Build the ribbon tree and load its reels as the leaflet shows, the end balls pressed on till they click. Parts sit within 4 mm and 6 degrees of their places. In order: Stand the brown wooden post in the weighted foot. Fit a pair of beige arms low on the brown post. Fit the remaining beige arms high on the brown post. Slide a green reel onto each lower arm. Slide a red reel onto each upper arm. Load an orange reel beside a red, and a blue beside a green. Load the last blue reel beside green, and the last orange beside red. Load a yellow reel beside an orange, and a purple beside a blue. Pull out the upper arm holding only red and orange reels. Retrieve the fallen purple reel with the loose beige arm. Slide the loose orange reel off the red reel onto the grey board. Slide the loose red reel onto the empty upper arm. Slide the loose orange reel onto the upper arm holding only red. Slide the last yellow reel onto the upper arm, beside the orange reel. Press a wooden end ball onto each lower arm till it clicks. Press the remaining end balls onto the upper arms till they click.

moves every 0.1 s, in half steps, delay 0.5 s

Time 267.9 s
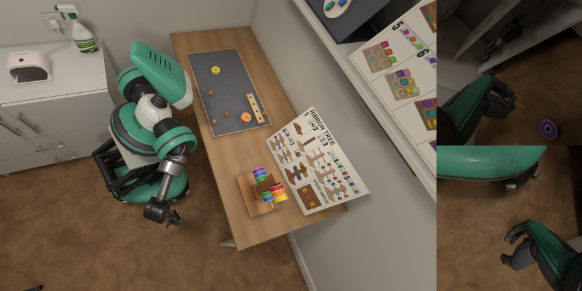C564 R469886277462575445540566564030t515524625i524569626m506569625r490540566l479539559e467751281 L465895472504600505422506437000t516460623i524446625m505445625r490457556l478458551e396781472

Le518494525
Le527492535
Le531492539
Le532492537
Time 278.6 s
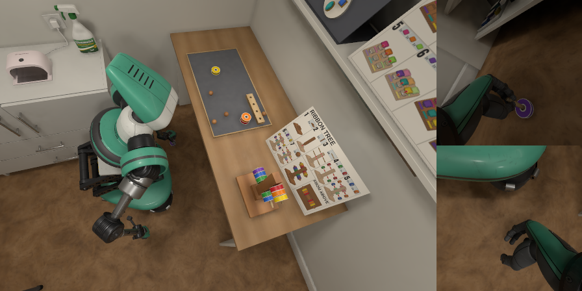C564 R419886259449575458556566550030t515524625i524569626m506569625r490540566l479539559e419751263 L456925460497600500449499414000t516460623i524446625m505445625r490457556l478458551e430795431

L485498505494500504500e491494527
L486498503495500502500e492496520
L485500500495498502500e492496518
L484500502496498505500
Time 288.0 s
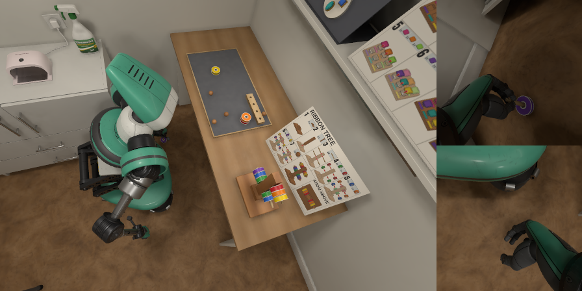C564 R419886259449575458556566550030t515524625i524569626m506569625r490540566l479539559e419751263 L435927467485599495461489408000t516459623i524446625m505445625r490457556l478458551e422793444

L490500502492502508500
L490500504493504506500
L488500504493504506500
L488500502493502506500
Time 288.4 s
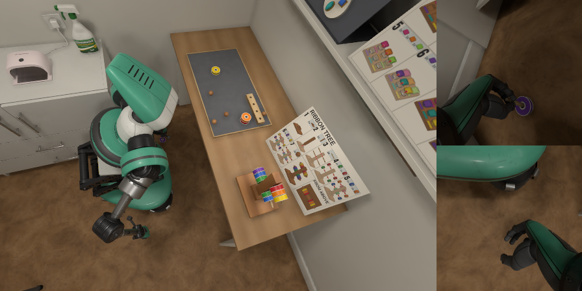C564 R419886259449575458556566550030t515524625i524569626m506569625r490540566l479539559e419751263 L433927468480598489461482410000t516459623i524446625m505445625r490457556l478458551e421792449

L491500501493502506500
L495500502
hold
hold
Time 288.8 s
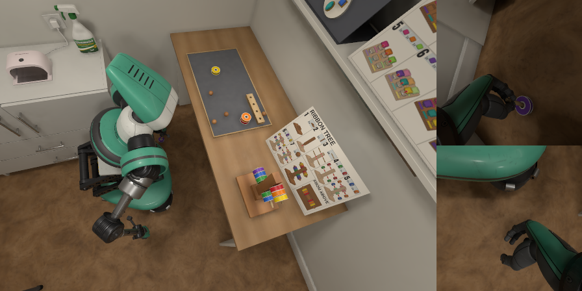C564 R419886259449575458556566550030t515524625i524569626m506569625r490540566l479539559e419751263 L431926468476596485460476412000t516459623i524446625m505445625r490457556l478458551e421791452

hold
hold
hold
hold
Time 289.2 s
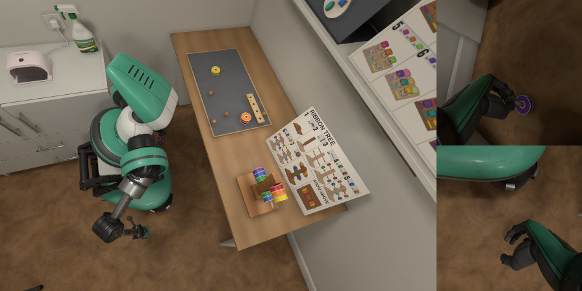C564 R419886259449575458556566550030t515524625i524569626m506569625r490540566l479539559e419751263 L429926469472594482459471413000t516459623i524446625m505445625r490457556l478458551e421790454

L497500497501494503500
L496500494502488505500
L496502490503484508500
L496502488504480510500
L495500487504480510500
L495500487505482509500
L494502489505482509500
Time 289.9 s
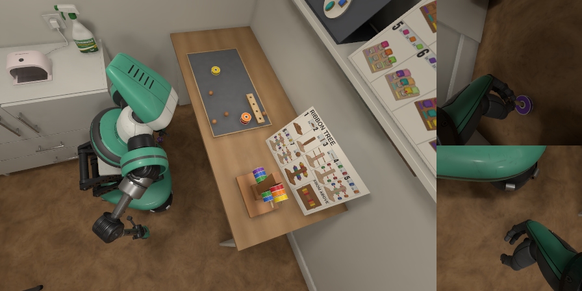C564 R419886259449575458556566550030t515524625i524569626m506569625r490540566l479539559e419751263 L429926469472594481461471413000t516459623i524446625m505445625r490457556l478458551e421790453

L494502489503486508500
L492500492499498502500
L492500492494512498500
L492500494493520495500
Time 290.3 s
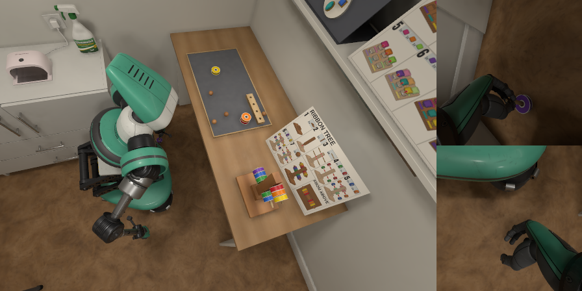C564 R419886259449575458556566550030t515524625i524569626m506569625r490540566l479539559e419751263 L428926466469593480475471407000t516459623i524446625m505445625r490457556l478458551e422791451

L492500494492522492500
L491502496490522492500
L491502496490522492500
L492500494490522494500
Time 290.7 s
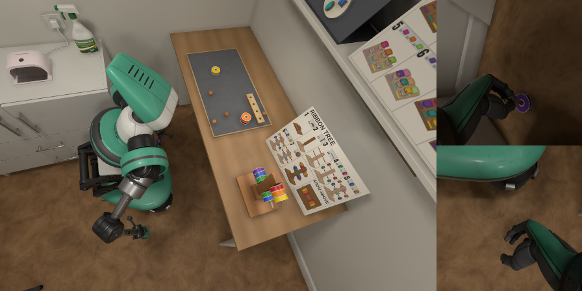C564 R419886259449575458556566550030t515524625i524569626m506569625r490540566l479539559e419751263 L427927464467592479484473405000t516460623i524446625m505445625r490457556l478458551e423792448

L491500496490522494500
L491500496490522492500
L491500496492522492500
L490500498493518495500
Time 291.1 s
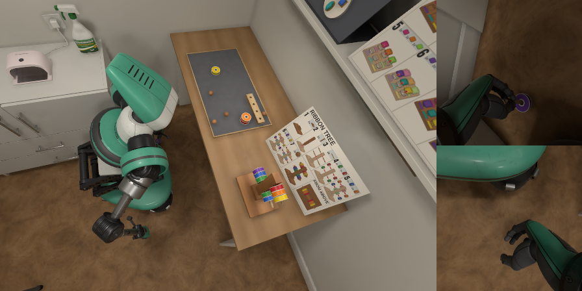C564 R419886259449575458556566550030t515524625i524569626m506569625r490540566l479539559e419751263 L425927463468592479468469410000t516460623i524446625m505445625r490457556l478458551e420791452

L492502499495512496500
L490502498499498502500
L491502496503484508500
L493502497506478511500
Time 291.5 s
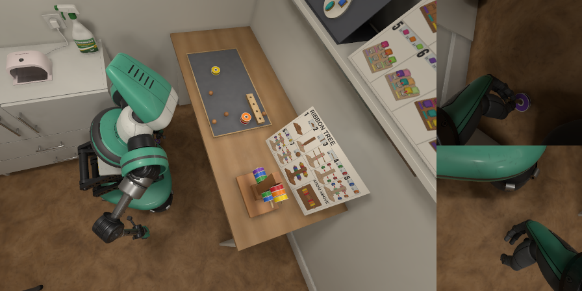C564 R419886259449575458556566550030t515524625i524569626m506569625r490540566l479539559e419751263 L423927462469593478452465419000t517460623i524446625m505445624r490457556l478458551e417790454

L491502496508478512500
L491502496507482509500
L493502497505488509500
L496502498502494505500
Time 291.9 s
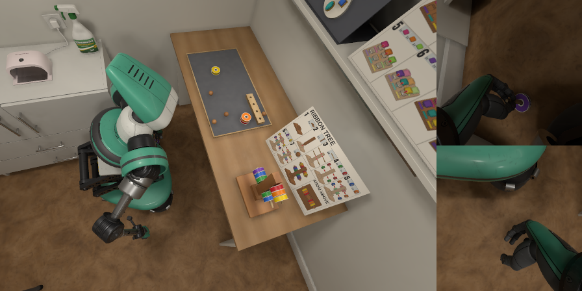C564 R419886259449575458556566550030t515524625i524569626m506569625r490540566l479539559e419751263 L421927462469593478445464424000t517460623i524446625m505445624r490457556l478458551e415790454

hold
L500500500
hold
hold
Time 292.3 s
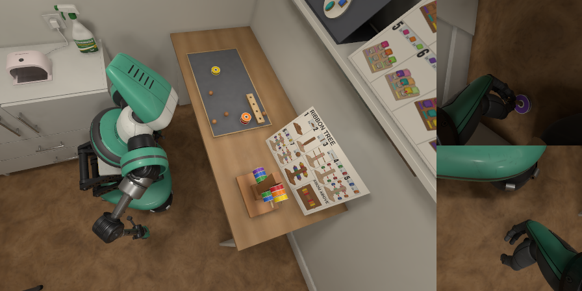C564 R419886259449575458556566550030t515524625i524569626m506569625r490540566l479539559e419751263 L419927461467592478460465416000t517459623i524447625m505445624r490457556l478458551e416791453

hold
hold
L491500501499496502500
L485498500498494506500
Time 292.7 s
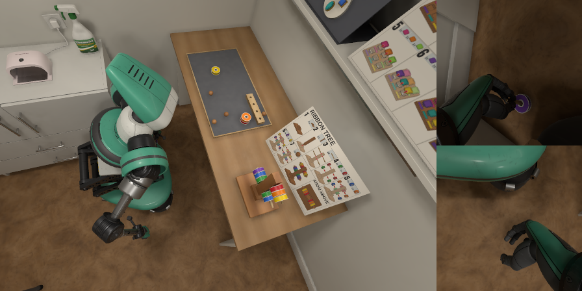C564 R419886259449575458556566550030t515524625i524569626m506569625r490540566l479539559e419751263 L419927461465591478463465414000t517459623i524447625m505445624r490457556l478458551e417791452

L478498502496494505500
L478500502496494505500
L478500502
L478500500498496504500
L478500500498496504500
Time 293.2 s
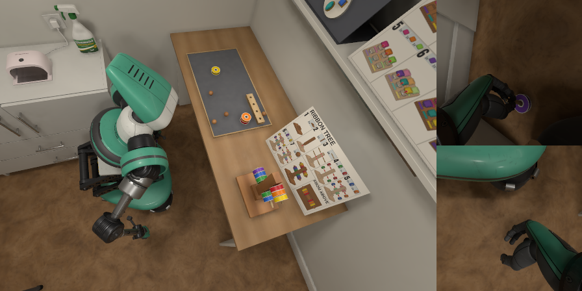C564 R419886259449575458556566550030t515524625i524569626m506569625r490540566l479539559e419751263 L418927461465591477464464414000t517459623i524447625m505445624r490457556l478458551e417791452

L481500499
L478500500497498501500
L478500502498496504500
L478500502498496504500
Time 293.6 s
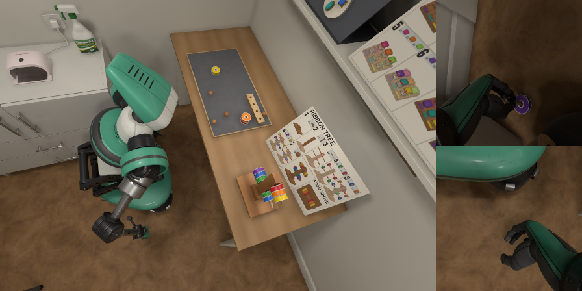C564 R419886259449575458556566550030t515524625i524569626m506569625r490540566l479539559e419751263 L414927461463589474468461413000t517459623i524446625m505445624r490457556l478458551e416791453

L478500500
L478498500499498502500
L479500498498498504500
L478500500497498503500
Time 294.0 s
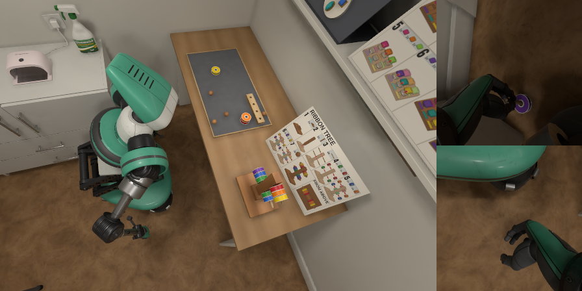C564 R419886259449575458556566550030t515524625i524569626m506569625r490540566l479539559e419751263 L409927461462588472471460413000t517459623i524446625m505445624r490457556l478458551e414791452

L478500500
L478500500499498502500
L482500497499498502500
L489500500
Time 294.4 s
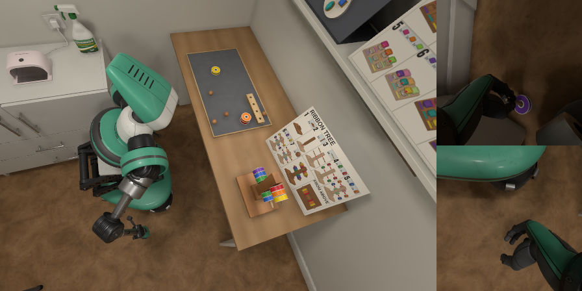C564 R419886259449575458556566550030t515524625i524569626m506569625r490540566l479539559e419751263 L405927461461587470473458413000t517459623i524446625m505445624r490457556l478458551e413791452

hold
hold
hold
hold
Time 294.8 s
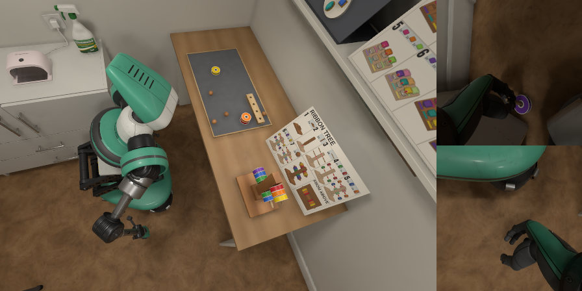C564 R419886259449575458556566550030t515524625i524569626m506569625r490540566l479539559e419751263 L400927461460586468476456413000t517459623i524446625m505445624r490457556l478458551e411791451

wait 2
L494498500
L488498497499500502500
L484500496
L484500496
L484500498498500499500e503500499
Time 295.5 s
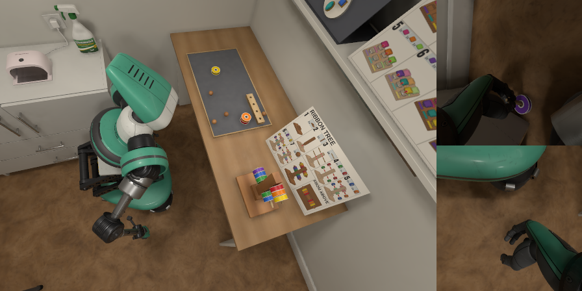C564 R419886259449575458556566550030t515524625i524569626m506569625r490540566l479539559e419751263 L398927460460586468476456413000t517459623i524446625m505445624r490457556l478458551e411791450

L486500498497500501500e503500499
L488498497e497500497
L486498496e494500498
L490498498497500501500
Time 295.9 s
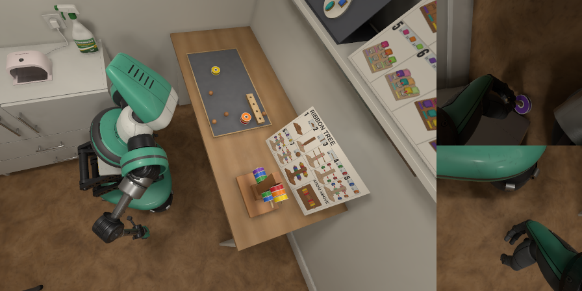C564 R419886259449575458556566550030t515524625i524569626m506569625r490540566l479539559e419751263 L397927460459585467476456413000t517459623i524446625m505445624r490457556l478458551e410791450

L496498500497500503500
L499496502497500503500
L499496502497500503500
hold
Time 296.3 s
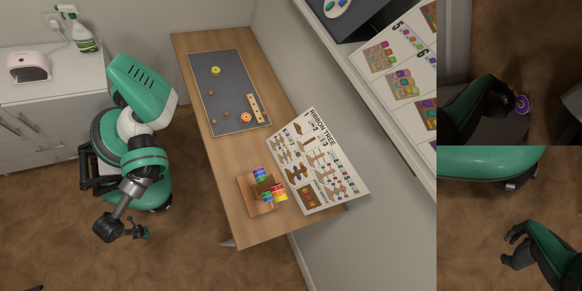C564 R419886259449575458556566550030t515524625i524569626m506569625r490540566l479539559e419751263 L393927459459585466477455414000t517459623i524446625m505445624r490457556l478458551e410791449

hold
hold
hold
hold
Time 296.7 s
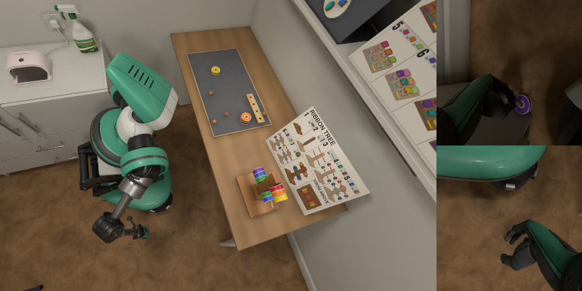C564 R419886259449575458556566550030t515524625i524569626m506569625r490540566l479539559e419751263 L392927459458583465477453415000t517459623i524446625m505445624r490457556l478458551e410791451

hold
hold
L500496500499500502500
L499496502496500505500
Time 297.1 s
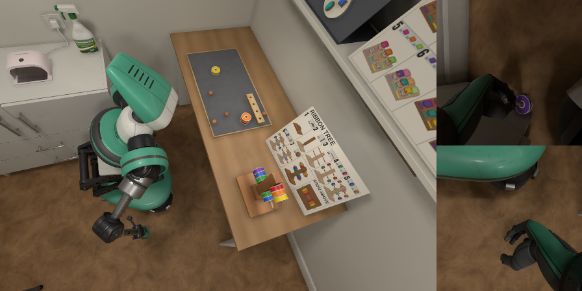C564 R419886259449575458556566550030t515524625i524569626m506569625r490540566l479539559e419751263 L392926459457583464478452415000t517459623i524446625m505445624r490457556l478458551e410790451

L499496502494500504500
L501496503494500504500
L500494504496500505500
L501494503496500505500
L502496501494502504500
L503496503494502504500
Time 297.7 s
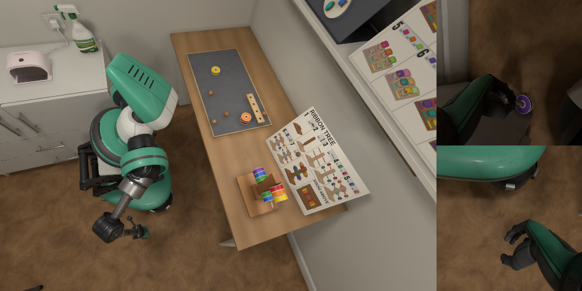C564 R419886259449575458556566550030t515524625i524569626m506569625r490540566l479539559e419751263 L392926459456582463479450416000t517459623i524446625m505445625r490457556l478458551e410790452

L501494503494500504500
L501494503494500504500
L503494503494502504500
hold
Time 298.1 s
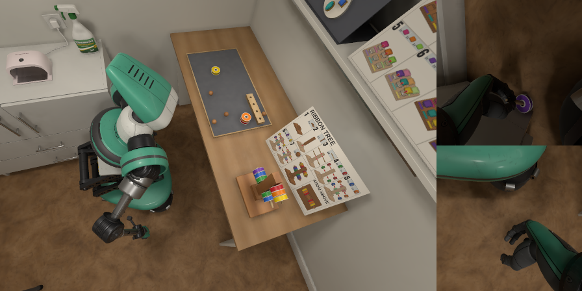C564 R419886259449575458556566550030t515524625i524569626m506569625r490540566l479539559e419751263 L392925460453579460480447418000t517459623i524446625m505445625r490457556l478458551e412789454

L502494501494500504500
L502494501494500504500
L503494503495502502500
L501496503497502503500
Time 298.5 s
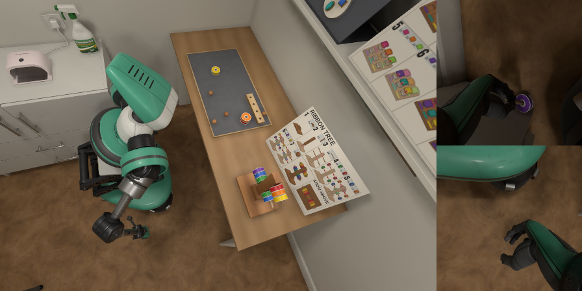C564 R419886259449575458556566550030t515524625i524569626m506569625r490540566l479539559e419751263 L392924460451576457481443420000t517459623i524446625m505445625r490457556l478458551e413789456

hold
hold
L500498500
hold
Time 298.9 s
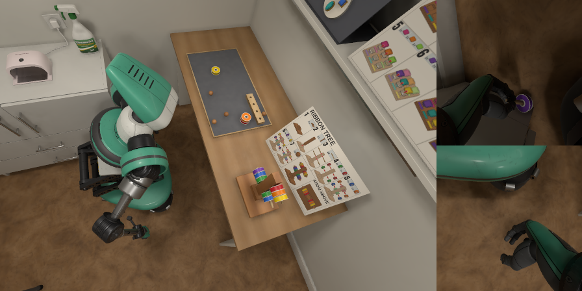C564 R419886259449575458556566550030t515524625i524569626m506569625r490540566l479539559e419751263 L393923461449573455482439423000t517459623i524446625m505445625r490457556l478458551e414788457

hold
hold
hold
L501500498497502501500
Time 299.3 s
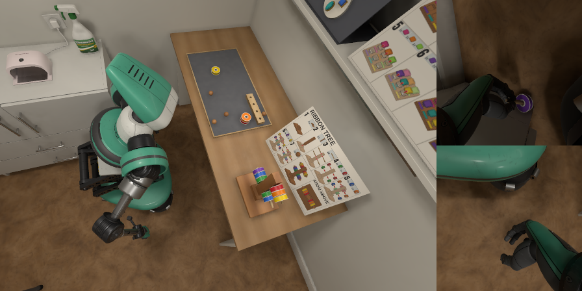C564 R419886259449575458556566550030t515524625i524569626m506569625r490540566l479539559e419751263 L393922461448572454482438424000t517459623i524446625m505445625r490457556l478458551e414788458

L501500498496506500500
L502502496497508501500
L502502496497506501500
L504500495496506500500
L502500496496508500500
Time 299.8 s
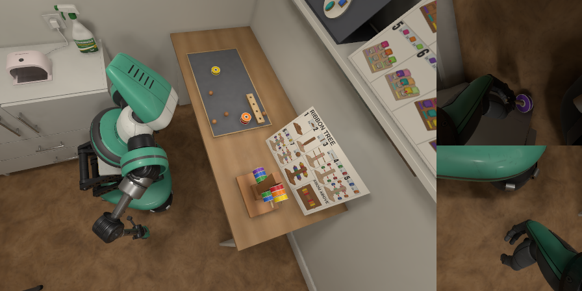C564 R419886259449575458556566550030t515524625i524569626m506569625r490540566l479539559e419751263 L393922461448572454482438424000t517459623i524446625m505445625r490457556l478458551e414788458

L503502497497508501500
L502502496497506501500
L502500496497506501500
L502500496497508503500
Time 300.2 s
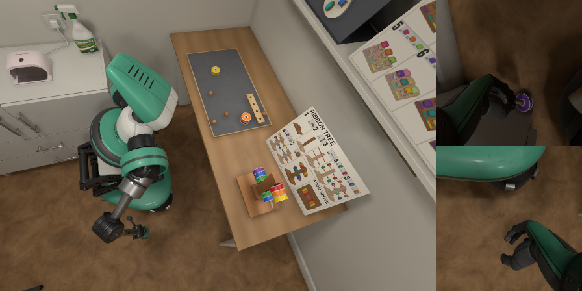C564 R419886259449575458556566550030t515524625i524569626m506569625r490540566l479539559e419751263 L393923461445570455479436426000t517459623i524446625m505445625r490457556l478458551e415789457

L503502497497508503500
L502502496496506500500
L502500496496506500500
L503500499497508501500
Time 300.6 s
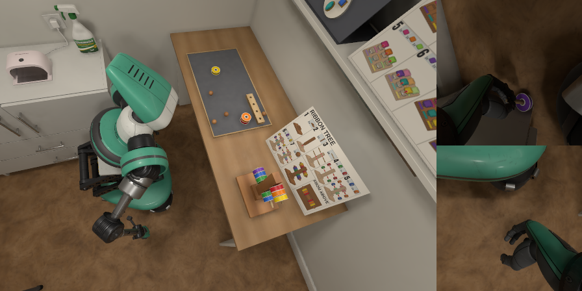C564 R419886259449575458556566550030t515524625i524569626m506569625r490540566l479539559e419751263 L394923460443569456475434429000t517459623i524446625m505445625r490457556l478458551e415789456

L503502497497508501500
L502502494497506501500
L502500494497506501500
L502500496497506501500
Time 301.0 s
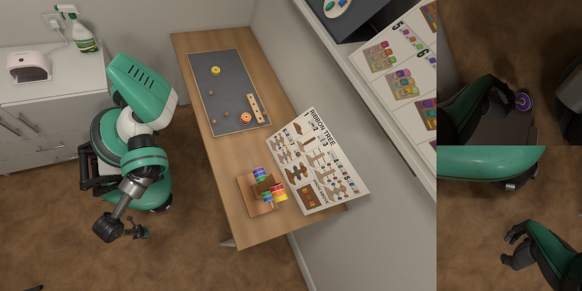C564 R419886259449575458556566550030t515524625i524569626m506569625r490540566l479539559e419751263 L394923459440567457472432432000t517459623i524446625m505445625r490457556l478458551e416790454

L502502496495508502500
L502502494495508502500
L502500496497506501500
L501500498497504501500
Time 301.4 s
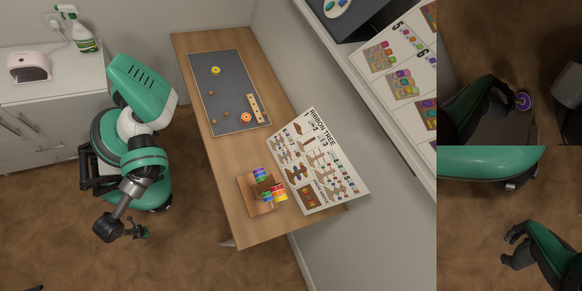C564 R419886259449575458556566550030t515524625i524569626m506569625r490540566l479539559e419751263 L395924459437566459469430435000t517459623i524446625m505445625r490457556l478458551e416791452

hold
L501500498500502500500
L500500500
hold
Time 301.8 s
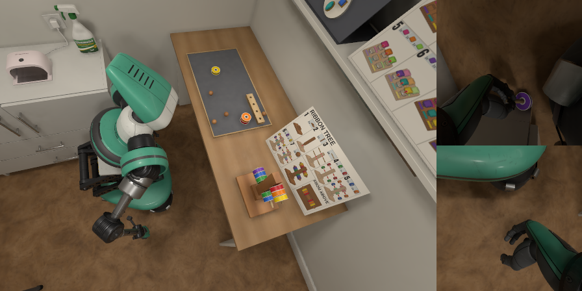C564 R419886259449575458556566550030t515524625i524569626m506569625r490540566l479539559e419751263 L395924458435564460466428439000t517459623i524446625m505445625r490457556l478458551e417792450

hold
hold
hold
hold
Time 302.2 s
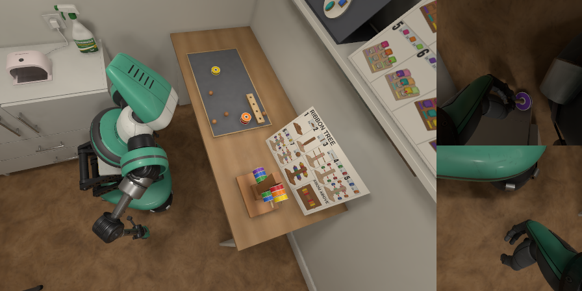C564 R419886259449575458556566550030t515524625i524569626m506569625r490540566l479539559e419751263 L395924457434564461465428440000t517459623i524446625m505445625r490457556l478458551e417792449

L498500499503498499500
L498500499505496498500
L497500501505496498500
L497500501505496498500
L496500498505496498500
L496500498505496498500
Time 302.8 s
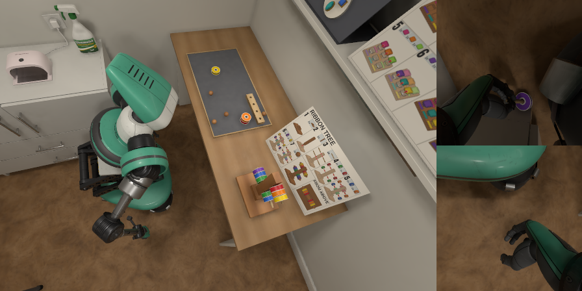C564 R419886259449575458556566550030t515524625i524569626m506569625r490540566l479539559e419751263 L395924458434564462465428440000t517459623i524446625m505445625r490457556l478458551e417792449

L497500497503494497500
L498500499503494497500
L496502498505496498500
L496502498506496500500
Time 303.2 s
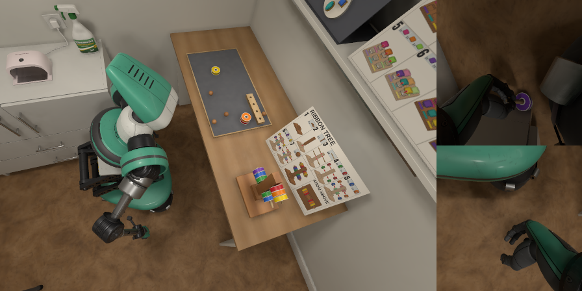C564 R419886259449575458556566550030t515524625i524569626m506569625r490540566l479539559e419751263 L395924458436567462465431437000t517459623i524446625m505445625r490457556l478458551e417791451

L496502498504494500500
L496502500504494500500
L496502498504494500500
L496502498504496500500
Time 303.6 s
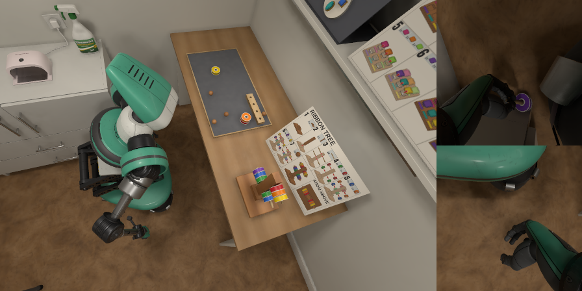C564 R419886259449575458556566550030t515524625i524569626m506569625r490540566l479539559e419751263 L395925457439569462466434433000t517459623i524446625m505445625r490457556l478458551e416791452

L496502498503496499500
L497502497503496499500
L497502497
L496502498503498499500
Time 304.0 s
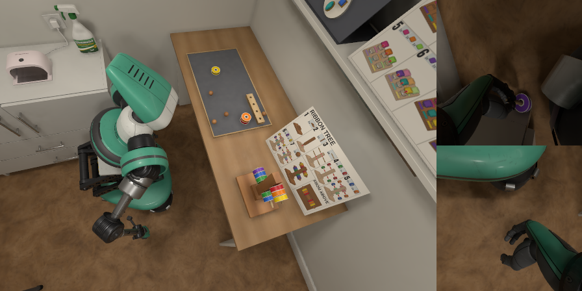C564 R419886259449575458556566550030t515524625i524569626m506569625r490540566l479539559e419751263 L394925457441571462469437429000t517459623i524446625m505445625r490457556l478458551e416791451

L496502498503498499500
L499502497503498499500
hold
hold
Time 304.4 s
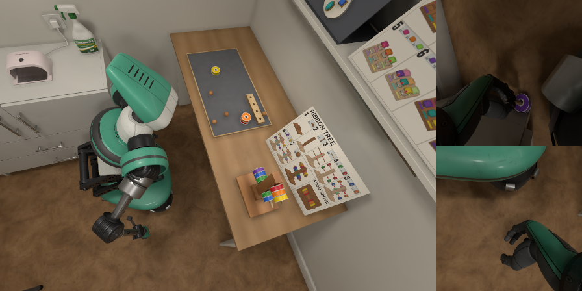C564 R419886259449575458556566550030t515524625i524569626m506569625r490540566l479539559e419751263 L393926457443573462471439427000t517459623i524446625m505445625r490457556l478458551e415792449

hold
hold
hold
hold
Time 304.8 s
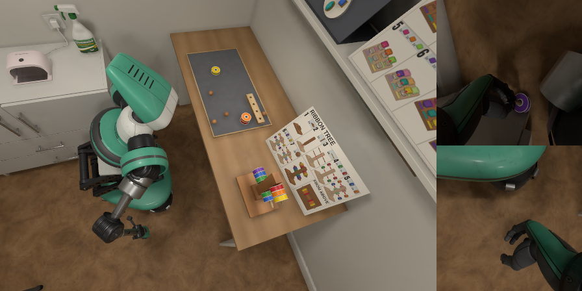C564 R419886259449575458556566550030t515524625i524569626m506569625r490540566l479539559e419751263 L393927456444574463472440425000t517459623i524446625m505445625r490457556l478458551e415792447

hold
L501494503498500504500
L503490503495500507500
L503488503493500506500
L501488503492500508500
L503490503494500508500
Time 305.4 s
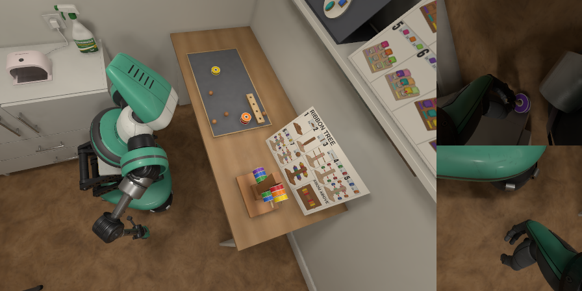C564 R419886259449575458556566550030t515524625i524569626m506569625r490540566l479539559e419751263 L393927456444574463472440425000t517459623i524446625m505445625r490457556l478458551e415792447

L505490504494502508500
L505490504493502506500
L503490503493500506500
L503490503492500508500
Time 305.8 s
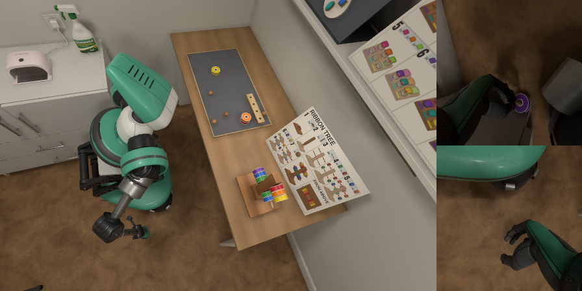C564 R419886259449575458556566550030t515524625i524569626m506569625r490540566l479539559e419751263 L393925457441571461473437427000t517459623i524446625m505445625r490457556l478458551e416791451

L503490503492502508500
L503490503494502508500
L503488503494500508500
L504488502492500508500
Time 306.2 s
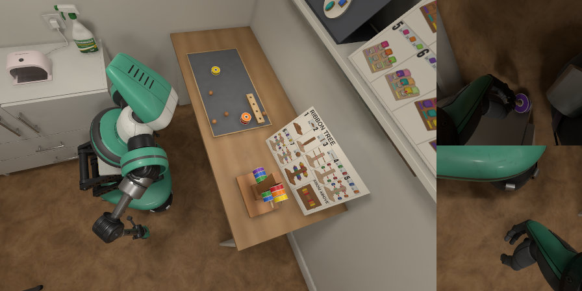C564 R419886259449575458556566550030t515524625i524569626m506569625r490540566l479539559e419751263 L394923457437566458476433430000t517459623i524446625m505445625r490457556l478458551e417790454

L501488503493502506500
L501488503495502507500e511496511
L501490503495500507500
L502494501
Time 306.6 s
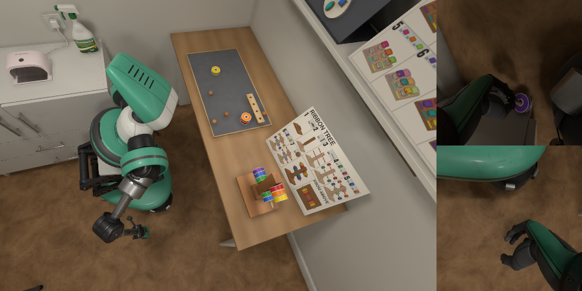C564 R419886259449575458556566550030t515524625i524569626m506569625r490540566l479539559e419751263 L394921458433560456480428433000t517459623i524446625m505445625r490457556l478458551e417790455

hold
hold
hold
hold
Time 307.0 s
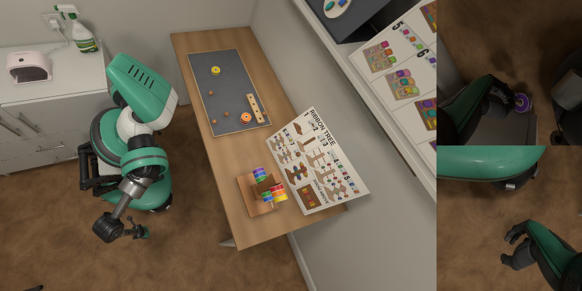C564 R419886259449575458556566550030t515524625i524569626m506569625r490540566l479539559e419751263 L394918459430554454483424437000t517459623i524446625m505445625r490457556l478458551e419789458

hold
hold
L502492501496502505500
L503484503494502508500
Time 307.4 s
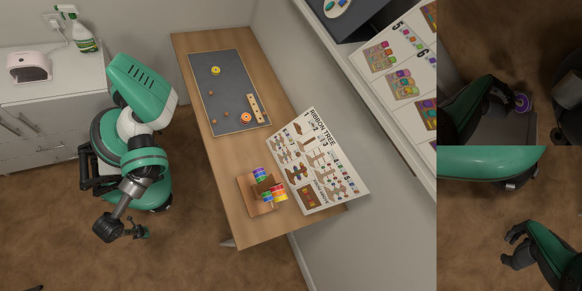C564 R419886259449575458556566550030t515524625i524569626m506569625r490540566l479539559e419751263 L395917459429553452484423438000t517459623i524446625m505445625r490457556l478458551e419788458

L502480505491500511500
L501478503490500513500
L503478503491500511500
L504476506491500511500
L502476505491500511500
L503476503491498511500
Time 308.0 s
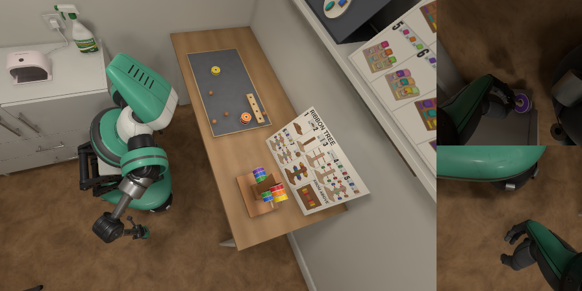C564 R419886259449575458556566550030t515524625i524569626m506569625r490540566l479539559e419751263 L395915459427548452487421440000t517459623i524446625m505445625r490457556l478458551e420788459

L503476503491498511500
L503474503491500511500
L503474503491500511500
L503476503491500511500
